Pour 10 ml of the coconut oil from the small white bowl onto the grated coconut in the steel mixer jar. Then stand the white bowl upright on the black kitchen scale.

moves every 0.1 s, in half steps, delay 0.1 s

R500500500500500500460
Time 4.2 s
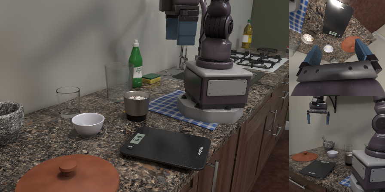C519 R524521408500600500515500401094e558443469

R496504501500498500460
R488510502502496502460
R475524507507492503472
R459538510509488504500
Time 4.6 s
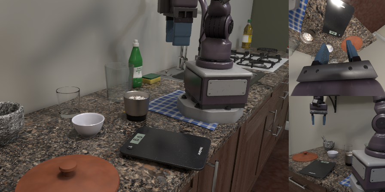C519 R522523409499600501517501401041e557443468

R443550511511484504500
R431560514513478505500
R426568517516476507500
R422570518516476509500
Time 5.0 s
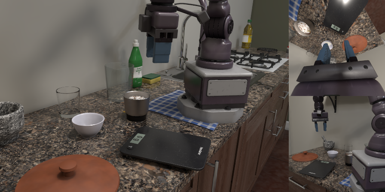C519 R509534411495599510530511405041e550446460

R422570518516476509500
R422570518516476507500
R424568517518476507500
R424568517518476509500
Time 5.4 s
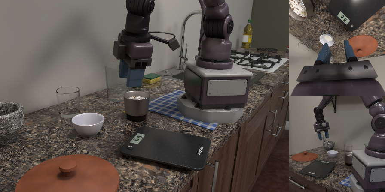C519 R493550415487597521545524414041e539454450

R428572517514478507500
R435576519511482506500
R449574518509486504500
R463568518505492503500
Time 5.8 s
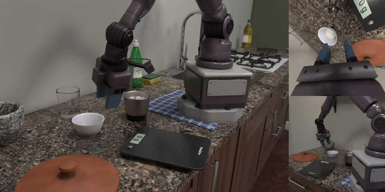C519 R478565419479594528556535425041e529465442

R476552515500496502500
R488534511500498502500
R495518505
hold
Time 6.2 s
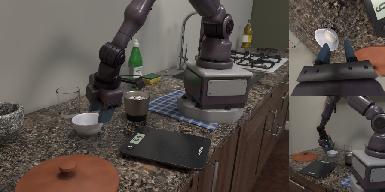C519 R473575422477593529558537428041e524473438

hold
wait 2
R498508502
R495518505
R488532511
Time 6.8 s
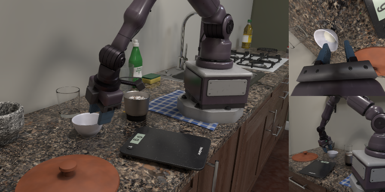C519 R473577422477593529558537427041e523474438

R482544512
R484542511
R488534511
R491526508
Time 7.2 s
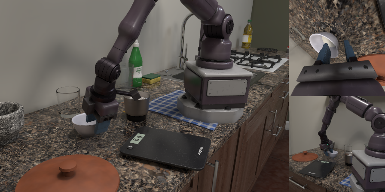C519 R470585424477593529558537427041e520480437

R495518505
R498508502
hold
hold
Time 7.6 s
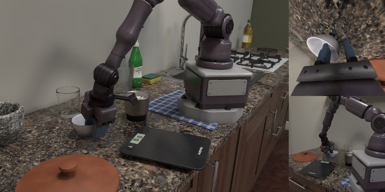C519 R469588425477593529558537427041e518483436

R500500500500500500460
hold
hold
hold
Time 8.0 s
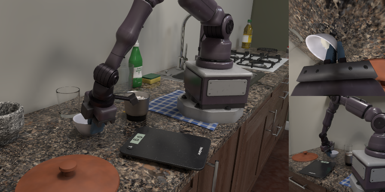C519 R469588426477593529558537427007e518483436

hold
hold
hold
R500492500
